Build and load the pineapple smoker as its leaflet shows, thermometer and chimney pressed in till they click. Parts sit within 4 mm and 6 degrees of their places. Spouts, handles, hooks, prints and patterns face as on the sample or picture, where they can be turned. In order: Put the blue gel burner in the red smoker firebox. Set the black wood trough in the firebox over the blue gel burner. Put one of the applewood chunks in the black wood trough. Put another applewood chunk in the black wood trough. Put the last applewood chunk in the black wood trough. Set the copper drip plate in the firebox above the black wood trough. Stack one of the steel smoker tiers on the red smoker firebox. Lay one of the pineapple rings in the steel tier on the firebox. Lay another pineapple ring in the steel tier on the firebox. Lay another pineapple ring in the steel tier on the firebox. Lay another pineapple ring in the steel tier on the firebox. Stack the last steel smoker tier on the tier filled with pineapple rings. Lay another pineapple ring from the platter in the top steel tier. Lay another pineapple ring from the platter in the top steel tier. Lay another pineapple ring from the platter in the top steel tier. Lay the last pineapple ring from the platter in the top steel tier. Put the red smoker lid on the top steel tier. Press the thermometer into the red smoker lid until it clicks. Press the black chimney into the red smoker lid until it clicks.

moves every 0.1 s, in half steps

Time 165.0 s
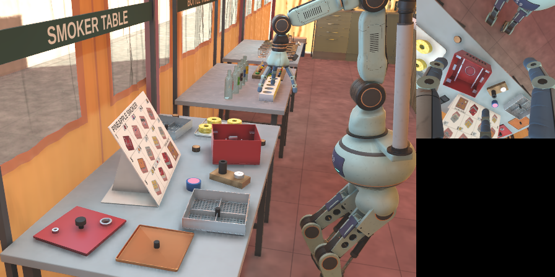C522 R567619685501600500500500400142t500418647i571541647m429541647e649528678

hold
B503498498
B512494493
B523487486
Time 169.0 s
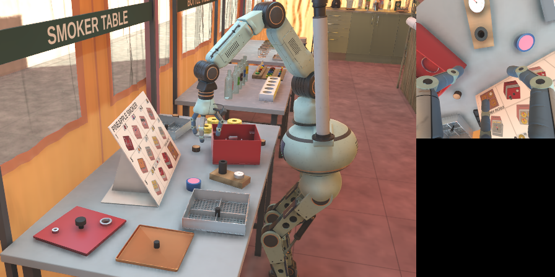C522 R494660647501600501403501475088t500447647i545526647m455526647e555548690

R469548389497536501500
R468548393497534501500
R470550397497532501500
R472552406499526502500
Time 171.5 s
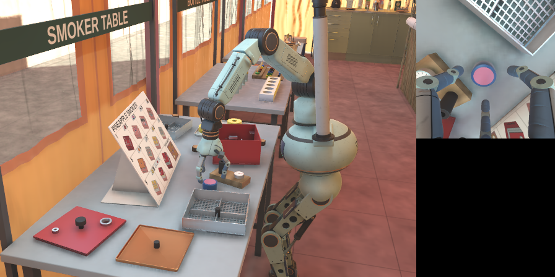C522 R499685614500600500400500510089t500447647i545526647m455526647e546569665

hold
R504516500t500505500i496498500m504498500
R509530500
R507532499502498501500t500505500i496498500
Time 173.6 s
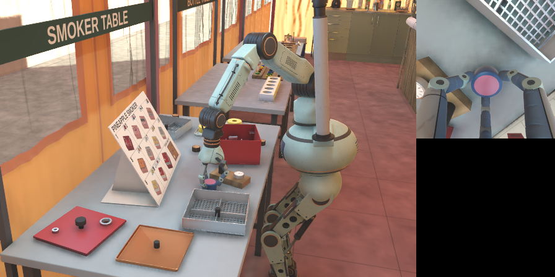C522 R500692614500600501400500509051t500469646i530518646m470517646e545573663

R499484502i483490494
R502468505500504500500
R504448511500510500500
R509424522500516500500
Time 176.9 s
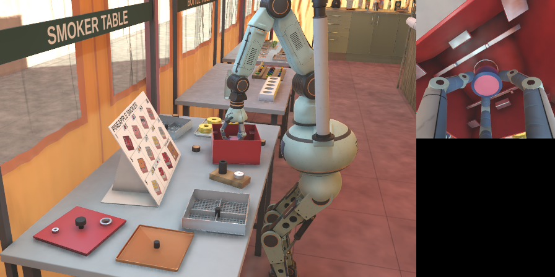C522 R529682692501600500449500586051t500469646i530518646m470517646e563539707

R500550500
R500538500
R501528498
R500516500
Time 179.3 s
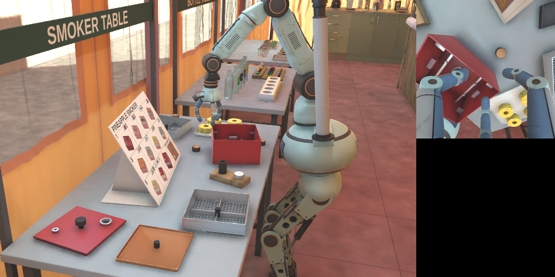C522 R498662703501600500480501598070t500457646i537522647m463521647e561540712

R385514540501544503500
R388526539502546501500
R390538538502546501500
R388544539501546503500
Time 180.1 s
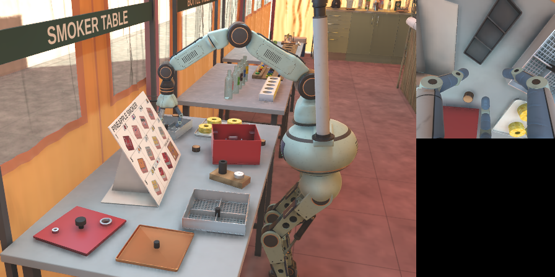C522 R451676719501600499542500591070t500457646i537522647m463521647e528574718

R426530524501522503500
R442524518501514503500
R455520514501506503500
R476512508501502503500
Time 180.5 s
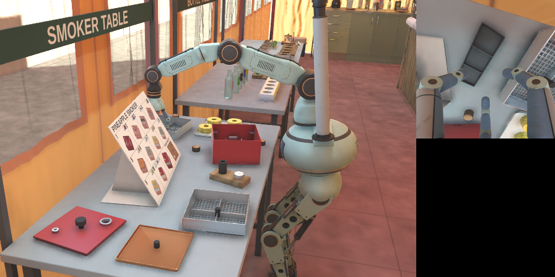C522 R438681724501600500552500585070t500457646i537522647m463521647e520591720

R492504503
hold
hold
hold
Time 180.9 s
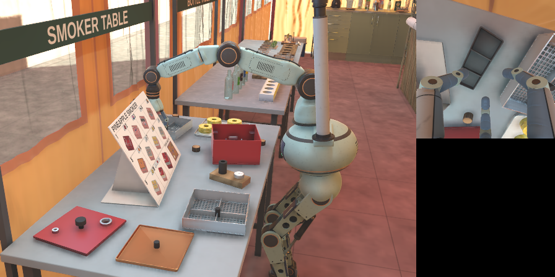C522 R437681724500600500553500585070t500457646i537522647m463521647e519592720

R486514487t500494500i505503500m495503500
R476528477t500490500i509505500m491505500
R482548482t500491500m492505500
R492558494
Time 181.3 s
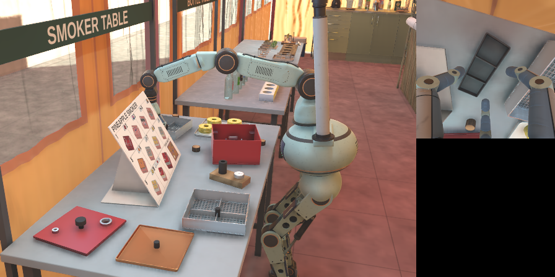C522 R433687721500600500553500585086t500448647i544525647m456525647e517600718

R498554499500498500500
R500540500
R500524500
R500510500
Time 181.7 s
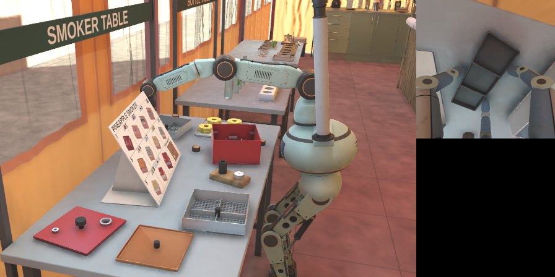C522 R433696721500600500552500586090t500447647i546526647m454527647e516607718

hold
R500500500
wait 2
Rt500505500i496497500m504498500
hold
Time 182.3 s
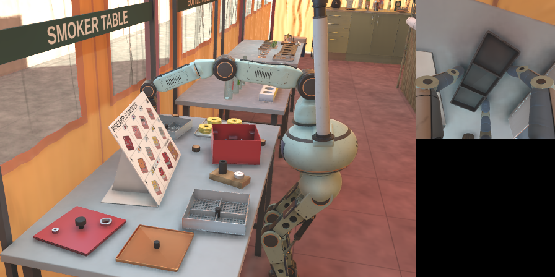C522 R433696721500600500552500586086t500449647i544525647m456526647e516607718

Rt500505500i496498500m504498500
Rt500499500i499500500m504497500
Rt500499500m504497500
Rm504497500
Rt500502500i498498500m501499500
Rt500508499i492495499m506496499
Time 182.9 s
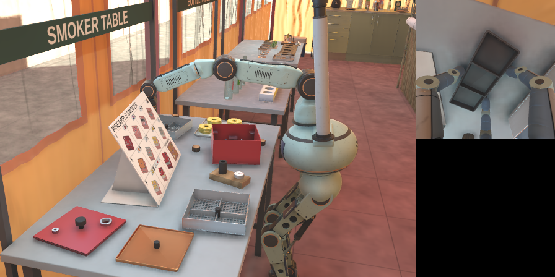C522 R433696721500600500552500586082t500449647i543525647m460524647e516607718

Rt500512499i487492498m511493498
Rt500513498i487492497m513491497
R500498500t500515498i489491498m513489497
R500492500t500516498i491490498m509490498
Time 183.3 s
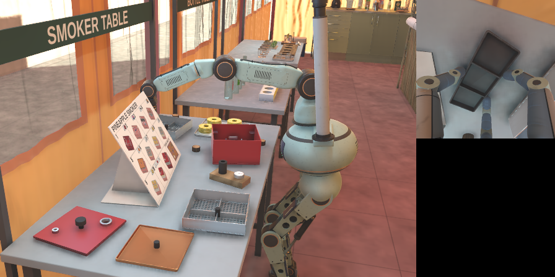C522 R433696721500600500552500586072t500451646i535523646m466522646e516606718

R500480500t500515498i493490499m507490498
R500464500i494490499
R501452503
R502450510i495489498m506488498
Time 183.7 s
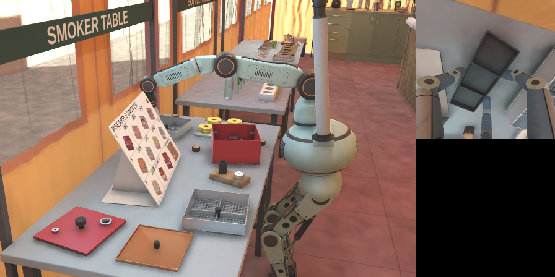C522 R433690721500600500552500586071t500451646i534523646m466522646e516602718

R506440516500494500500
R515424519500482500500
R538424523500466500500
R569440532501454498500i496489498m505488498
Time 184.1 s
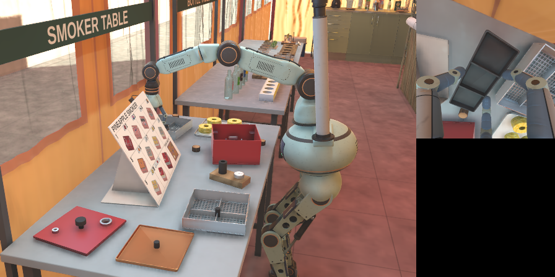C522 R437675725499600500540500592071t500450646i535522646m466522646e521588720

R590454530501448498500
R593462519500446500500
R590466502501444498500i497489498m504488498
R586466488501446498500
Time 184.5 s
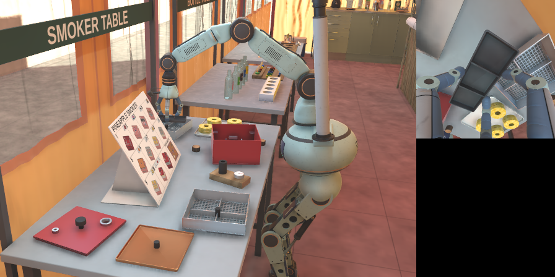C522 R456666729499600500500500600071t500450647i535521646m466521646e534564722

R578468478501446498500
R576470472501444498500
R574474467501446498500
R572478462499446497500
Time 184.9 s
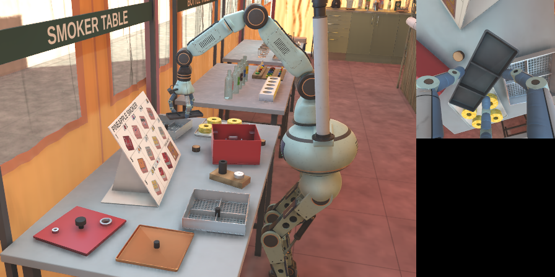C522 R473660724499600501460499592071t500450647i535521646m466521646e547550719

R569486458499446497500
R568494455501446498500
R569498454501446498500
R570498452501446498500
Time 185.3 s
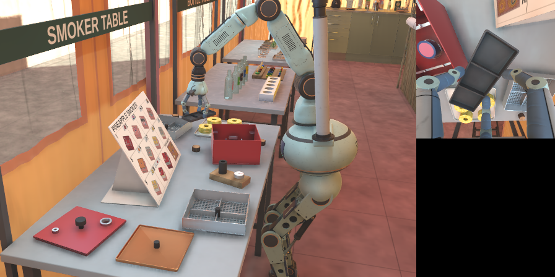C522 R488658714499600501427499568071t500450647i535521646m466521646e558542716

R574502449499446497500
R575506447499446497500
R577510446501448498500
R581516448501450498500
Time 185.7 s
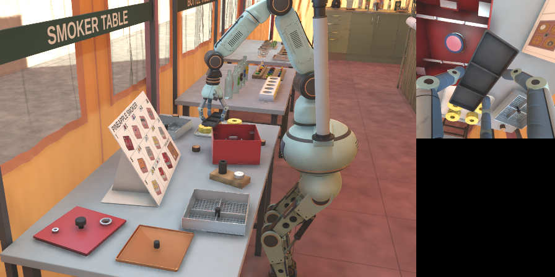C522 R505659703500600501406499533071t500450647i535521646m466521646e568537712

R576518453498456499500
R570518461498462499500
R560516469499472497500
R550514475499482497500
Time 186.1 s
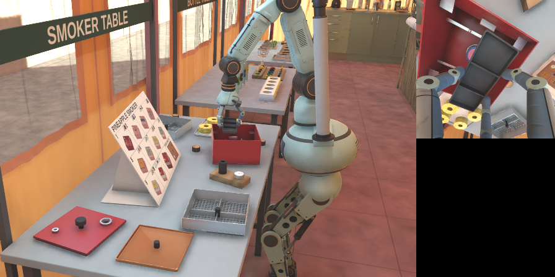C522 R520663694500600501400500505071t500450647i535521646m466521646e574534711

R537510484498488499500
R519504494
R508500497
R503500499
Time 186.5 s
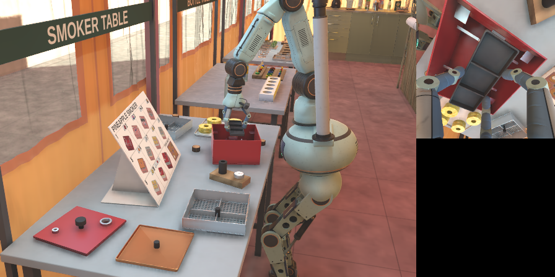C522 R526664692500600500400500499071t500450647i535521646m466521646e576533711

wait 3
R500500500
hold
hold
R499516502501500498500
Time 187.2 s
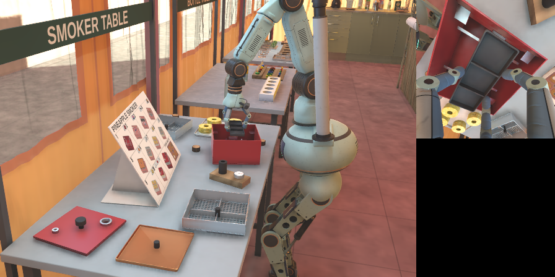C522 R526665692500600500400500500071t500450647i535521646m466521646e576533711

R496534505
R496550505499500497500
R499556502
R500554500
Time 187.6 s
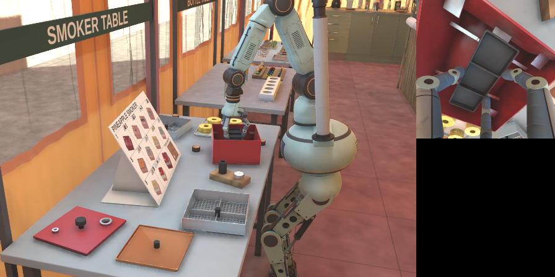C522 R525674693502600500400502500071t500450647i535521646m466521646e567537708

R500546500
R500536500
R500526500
R502516501
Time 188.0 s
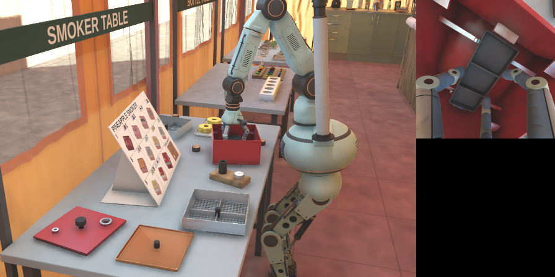C522 R525683693502600500400502500071t500450647i535521646m466521646e559542707

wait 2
R500502500t500512499i498492499m503492499
Rt500504500i499497500m501497500
Rt500499500i501501500m499501500
Rt500497500i503502500m497502500
Rt500496500i505502500m495502500
hold
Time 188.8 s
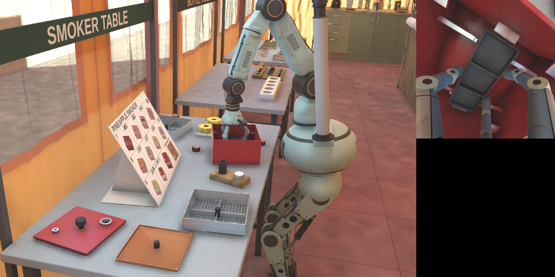C522 R525683693502600500400502500078t500446647i537523646m463523646e559542706

Ri506503500m494503500
Rt500503500i505503500m494503500
hold
R500498500i503501501
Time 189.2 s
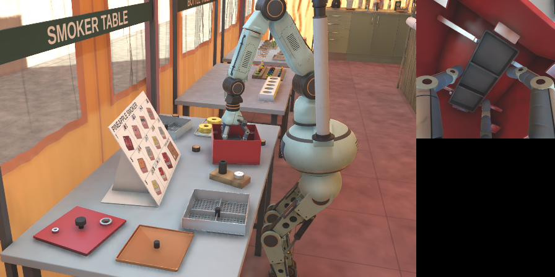C522 R525684693502600500400502500086t500447647i543526646m457526646e559542706

R500496500
R500490500t500501500
R500482500
R500462500
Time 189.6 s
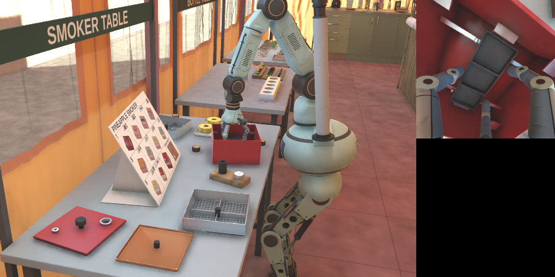C522 R525681693502600500400502500087t500448647i545526647m456526646e561541707

R499438502
R495414511
R484406528501502498500
R464438565501506498500
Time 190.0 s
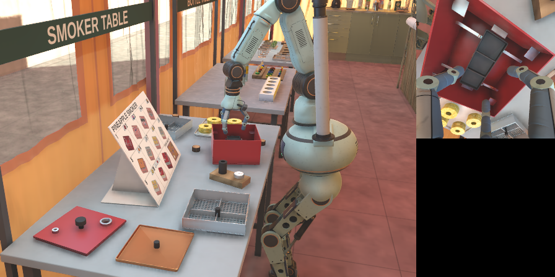C522 R524664695502600500400502500087t500448647i545526647m456526646e575534711

R446478598500510500500
R436500613500512500500
R437502616502512501500
R438502619504514502500
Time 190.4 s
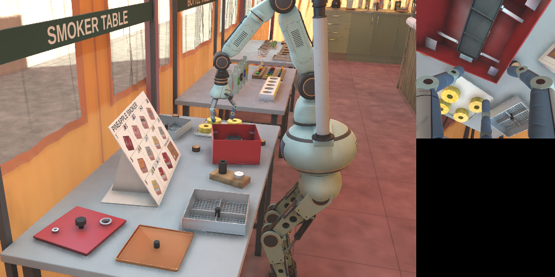C522 R511662718502600499400502508087t500448647i545526647m456526646e570536717

R438504619504514502500
R436510618504516502500
R437518616504516502500
R438524614504516502500
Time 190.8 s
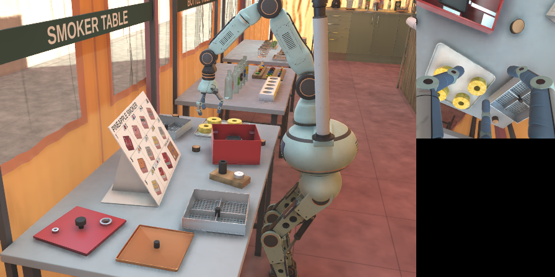C522 R498663743501600500402501519087t500448647i545526647m456526646e560542726

R438528614503516504500
R437530616503516504500
R438530614503516504500
R439530615501516503500
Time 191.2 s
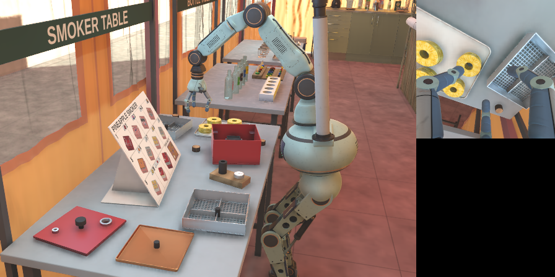C522 R484669767499600500405499531087t500448647i545526647m456526646e548554738

R439530615501516503500
R437530616504516502500
R438530614504516502500
R439530611503514504500
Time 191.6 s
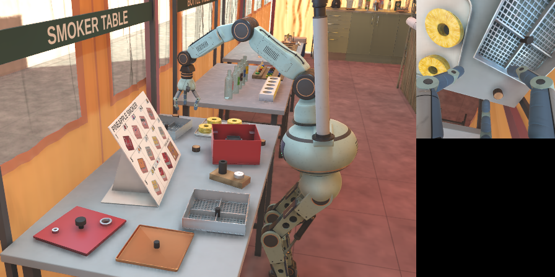C522 R471674791499600501409499542087t500448647i545526647m456526646e538572751

R444532606503512504500
R452536590501508503500
R461544570501506503500
R475546548502506501500
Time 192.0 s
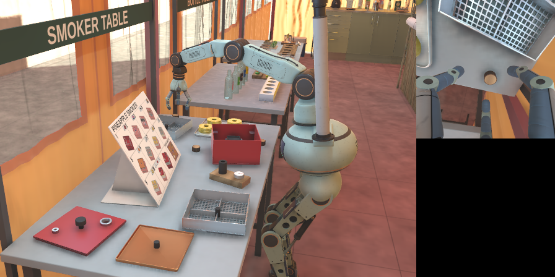C522 R461682811498600501412498548087t500448647i545526647m456526646e532599763

R484542528
R494526513
R498512504501500503500
hold
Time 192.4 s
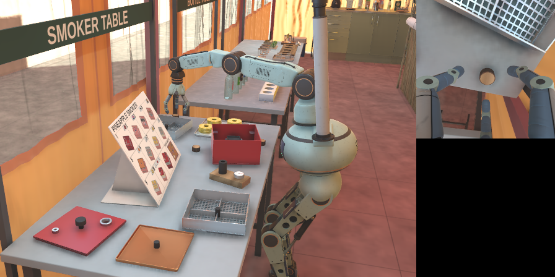C522 R459687814498600501413497549087t500448647i545526647m456526646e531610765

R499500502
hold
hold
hold
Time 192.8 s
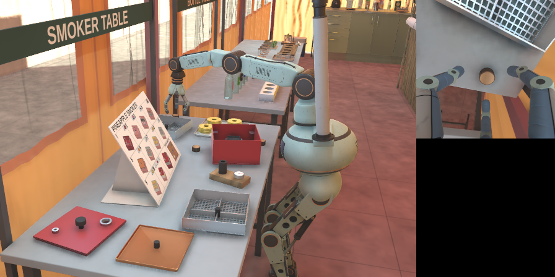C522 R458687815497600502413497549087t500448647i545526647m456526646e531610765

R497506501502500501500t500505500i496497500m504497501
R496514503504500502500
R498516504503500504500t500505500i496497500m504497500
R498516504t500505500i496498500m504497500
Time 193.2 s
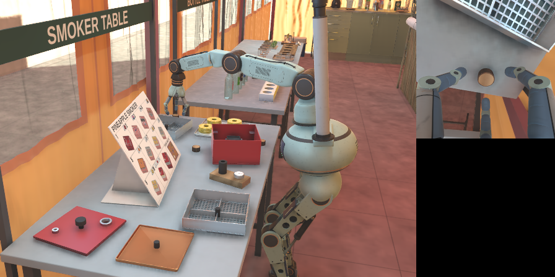C522 R458690815495600503413494549077t500453647i541523647m460523647e531609765

R498516504501500503500t500505500i496498500m504497500
R497518501t500505500i496498500m504497500
R499516502502500501500t500505500i495497500m504498500
R500516500t500505500i495497500m505498500
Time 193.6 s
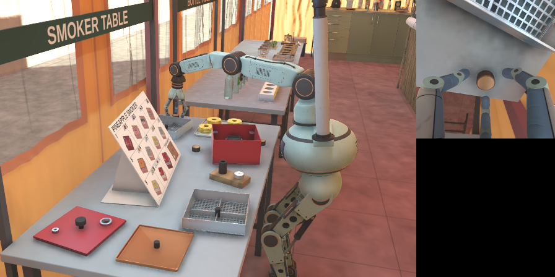C522 R458694816495600504413493549066t500460647i536521647m465520647e531611765

R500510500t500505500i495497500m505498500
R500506500t500505500i495497500m505497500
Rt500505500i495497500m505497500
Rt500505500i495497500m504497500
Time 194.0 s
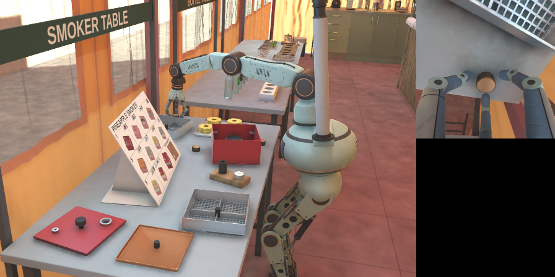C522 R458695816495600504413493549053t500466647i530517647m471517647e531612765

Rt500505500i495497500m505497500
Rt500505500i495497500m505497500
Rt500505500i495497500m505497500
Rt500505500i495497500m505497500
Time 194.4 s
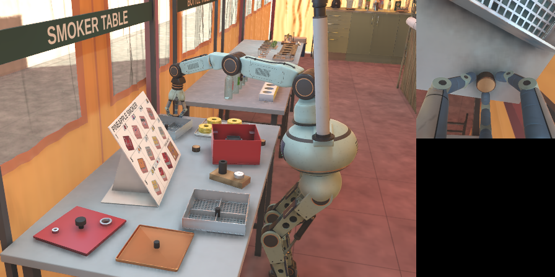C522 R458695816495600504413493549039t500473647i524514647m476514647e531612765

Rt500505500i495497500m505497500
Rt500505500i495497500m505497500
Rt500501500i498499500m501499500
Rt500504498i494497497m505497497
R500498500t500507497i490494495m510495495
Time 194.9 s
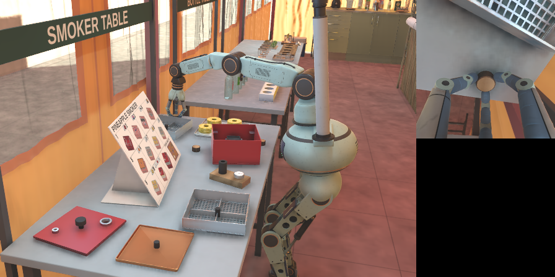C522 R458695816495600504413493549034t500475647i522512647m478512647e531612765

R500492500t500509496i488493494m512493494
R501482498
R516474490i489494495
R535470479
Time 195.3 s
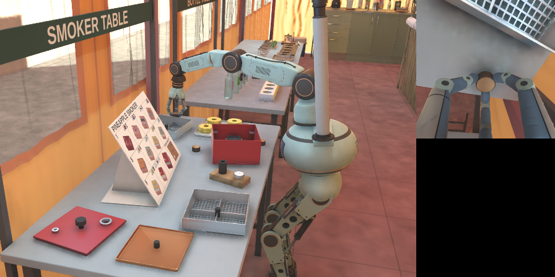C522 R459692815494600504413493549032t500476646i521512646m479512646e531606764

R557464465498500499500
R576460453
R590458444497500496500
R594460439
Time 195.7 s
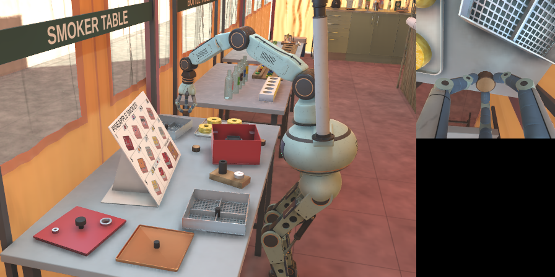C522 R474683805495600504413494549032t500476646i521512646m479512646e539578758

R594462439497500496500
R594462439495500496500
R597460438496500494500
R596460440
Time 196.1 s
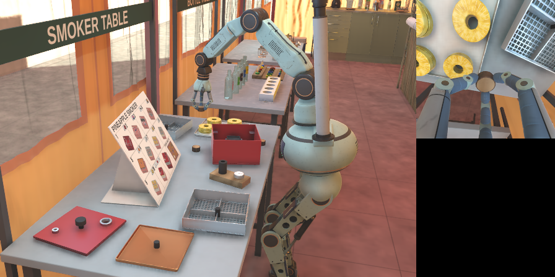C522 R495675792496600502413496549032t500476646i521512646m479512646e551557750

R596460440497500496500
R594462439495500496500
R591464442
R584466447496500494500
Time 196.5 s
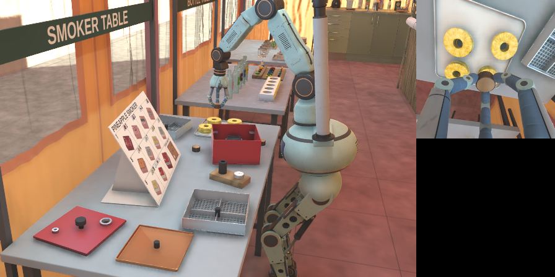C522 R515666779498600501413497549032t500476646i521512646m479512646e565542739

R573470455
R561474461
R548480470
R536486477
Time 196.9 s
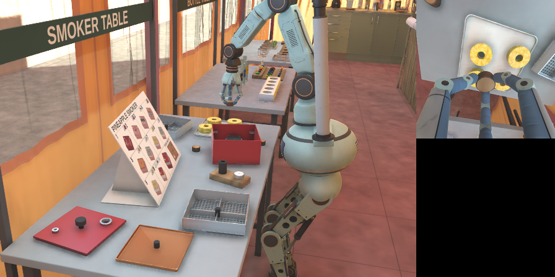C522 R529660771499600500413499549032t500476646i521512646m479512646e576535731

R517492488
hold
R500500500
hold
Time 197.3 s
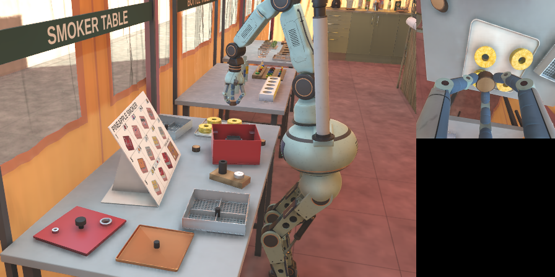C522 R531659769500600500413500549032t500476646i521512646m479512646e578534730

hold
B499502500
B499506500
B499510500
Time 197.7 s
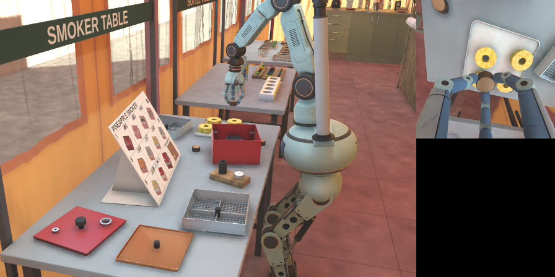C522 R531659768500600500413500549032t500476646i521512646m479512646e578534729

B498513500
B498517500
R500500500 B497520500
B497524500
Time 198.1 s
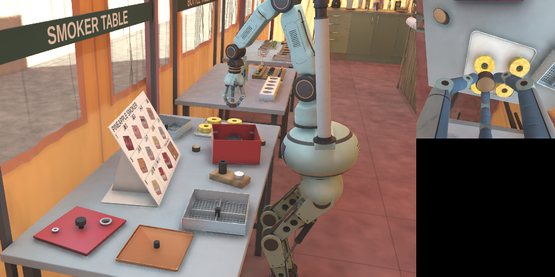C522 R530659760500600500413500549032t500476646i521512646m479512646e577534722

Rm511495496 B496527500
B496530500
B496532500
B496534500
